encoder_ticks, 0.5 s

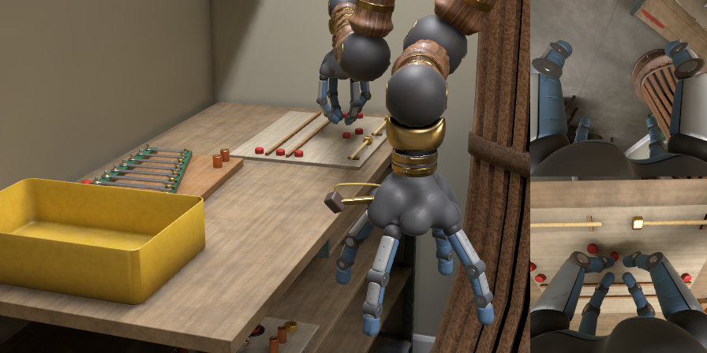R joints 13 11 102 105 -11 -103 -113, -36 -665 70, 0 1 -100, 100 -7 0, 29, tips 0 -24 179, 24 0 179, 0 24 178, -24 0 178. L joints -69 37 113 113 -33 -96 64, 476 328 105, 0 0 -100, 44 -90 0, 195, tips 0 110 179, 110 0 179, 0 -110 179, -110 0 179. Torso joints 590. Base. Camera 1157 1236 653, -43 -85 -32, -89 46 -2
2195,2170,3207,3238,1925,878,763,29,0,-24,179,24,0,179,0,24,178,-24,0,178,1258,2464,3333,3337,1668,952,2775,195,0,110,179,110,0,179,0,-110,179,-110,0,179,590,0,0,2048

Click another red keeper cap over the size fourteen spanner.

2221,2149,3185,3213,1947,899,766,29,0,-24,179,24,0,179,0,24,179,-24,0,178,1257,2464,3333,3338,1667,952,2775,195,0,110,179,110,0,179,0,-110,179,-110,0,179,590,0,0,2048
